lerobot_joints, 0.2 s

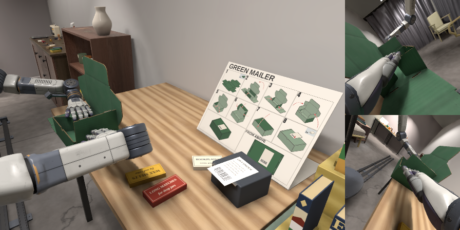R joints 8 52 -14 85 111 -83 -94, 416 -318 853, 0 35 -94, -1 94 35, 29, tips 56 104 75, 26 141 100, 5 154 102, -18 145 97, -40 121 88. L joints 27 24 -42 74 106 -72 -87, 445 28 808, -17 -51 -84, 12 84 -53, 28, tips 49 -106 74, 27 -144 97, 4 -153 101, -17 -145 97, -40 -124 84. Torso joints 754. Base. Camera 209 -900 1293, 56 70 -44, 78 -63 0
{"right_j1.pos": 7.5, "right_j2.pos": 52.4, "right_j3.pos": -13.9, "right_j4.pos": 84.8, "right_j5.pos": 111.1, "right_j6.pos": -83.3, "right_j7.pos": -93.7, "right_grip.pos": 30, "right_thumb_x.pos": 55.8, "right_thumb_y.pos": 103.7, "right_thumb_z.pos": 74.8, "right_index_x.pos": 26.3, "right_index_y.pos": 141.0, "right_index_z.pos": 100.2, "right_middle_x.pos": 4.6, "right_middle_y.pos": 153.7, "right_middle_z.pos": 101.6, "right_ring_x.pos": -17.7, "right_ring_y.pos": 144.9, "right_ring_z.pos": 97.3, "right_little_x.pos": -39.5, "right_little_y.pos": 121.1, "right_little_z.pos": 87.7, "left_j1.pos": 26.5, "left_j2.pos": 24.3, "left_j3.pos": -42.3, "left_j4.pos": 73.7, "left_j5.pos": 106.5, "left_j6.pos": -72.1, "left_j7.pos": -87.5, "left_grip.pos": 29, "left_thumb_x.pos": 49.4, "left_thumb_y.pos": -105.6, "left_thumb_z.pos": 74.4, "left_index_x.pos": 26.7, "left_index_y.pos": -143.5, "left_index_z.pos": 96.7, "left_middle_x.pos": 4.4, "left_middle_y.pos": -153.3, "left_middle_z.pos": 101.4, "left_ring_x.pos": -17.2, "left_ring_y.pos": -145.1, "left_ring_z.pos": 97.2, "left_little_x.pos": -39.8, "left_little_y.pos": -124.3, "left_little_z.pos": 83.8, "t1.pos": 753.6, "forward.pos": 0.0, "left.pos": 0.0, "turn_left.pos": 0.0}

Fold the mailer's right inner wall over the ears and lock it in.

{"right_j1.pos": 8.1, "right_j2.pos": 52.7, "right_j3.pos": -14.6, "right_j4.pos": 87.1, "right_j5.pos": 109.7, "right_j6.pos": -82.4, "right_j7.pos": -91.3, "right_grip.pos": 31, "right_thumb_x.pos": 55.9, "right_thumb_y.pos": 103.7, "right_thumb_z.pos": 74.3, "right_index_x.pos": 26.7, "right_index_y.pos": 143.5, "right_index_z.pos": 96.9, "right_middle_x.pos": 5.0, "right_middle_y.pos": 154.2, "right_middle_z.pos": 100.7, "right_ring_x.pos": -17.2, "right_ring_y.pos": 145.4, "right_ring_z.pos": 97.5, "right_little_x.pos": -39.9, "right_little_y.pos": 122.8, "right_little_z.pos": 85.2, "left_j1.pos": 26.5, "left_j2.pos": 23.9, "left_j3.pos": -42.4, "left_j4.pos": 72.1, "left_j5.pos": 106.5, "left_j6.pos": -72.5, "left_j7.pos": -87.7, "left_grip.pos": 30, "left_thumb_x.pos": 50.8, "left_thumb_y.pos": -104.5, "left_thumb_z.pos": 75.7, "left_index_x.pos": 26.9, "left_index_y.pos": -143.1, "left_index_z.pos": 96.9, "left_middle_x.pos": 4.5, "left_middle_y.pos": -153.4, "left_middle_z.pos": 101.3, "left_ring_x.pos": -18.1, "left_ring_y.pos": -144.4, "left_ring_z.pos": 97.7, "left_little_x.pos": -40.8, "left_little_y.pos": -123.0, "left_little_z.pos": 85.1, "t1.pos": 753.1, "forward.pos": 0.0, "left.pos": 0.0, "turn_left.pos": 0.0}
